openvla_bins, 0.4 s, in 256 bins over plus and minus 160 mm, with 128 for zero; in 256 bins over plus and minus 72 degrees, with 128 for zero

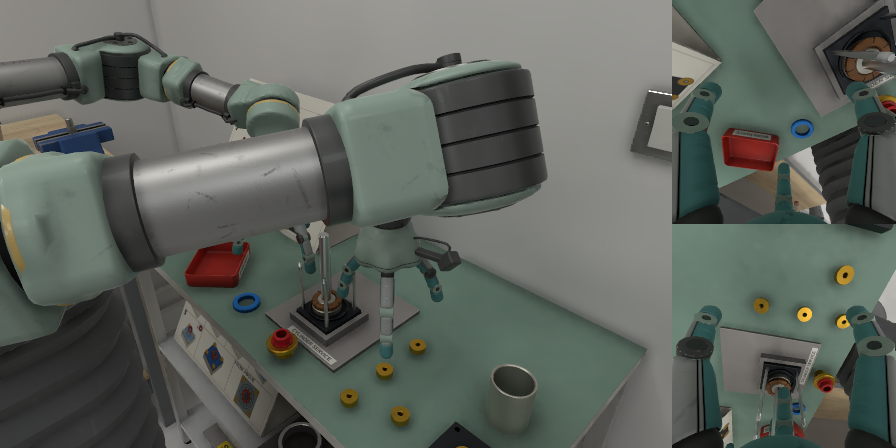R 76 124 719, 5 88 48, -92 22 -32, 142, tips 0 -82 147, 71 41 147, -71 41 146. L -92 36 874, 2 86 52, 59 41 -69, 142, tips 0 82 146, 71 -41 146, -71 -41 147. Base. Camera 566, -3 -86 -50

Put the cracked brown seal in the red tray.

129 146 139 128 130 129 255 128 128 128 128 128 128 128 128 128 130 143 143 129 133 131 255 128 128 128 128 128 128 128 128 128 128 128 128
